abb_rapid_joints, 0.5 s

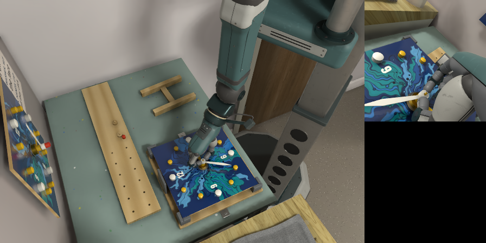R joints -84 65 117 -41 11, 91 476 57, -11 7 -99, 26 96 4, 3, tips 18 35 105, 18 61 107, 6 44 67. Torso joints 868. Base. Camera -119 861 840, 35 -48 -80, -81 -59 -1
MoveAbsJ [-83.7,64.8,116.8,-41.2,11.2], vmax, fine, tool0;
g_MoveTo 2.6;
Set_thumb [17.5,34.8,105.3];
Set_index [18.1,60.7,107.4];
Set_middle [6.4,44.1,67.4];
Set_torso [868.3];
Set_base [0.0,0.0,0.0];

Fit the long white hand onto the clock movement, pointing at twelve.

MoveAbsJ [-83.7,64.6,116.8,-41.2,11.2], vmax, fine, tool0;
g_MoveTo 8.7;
Set_thumb [17.4,30.5,105.8];
Set_index [17.1,64.4,107.3];
Set_middle [6.4,43.1,72.5];
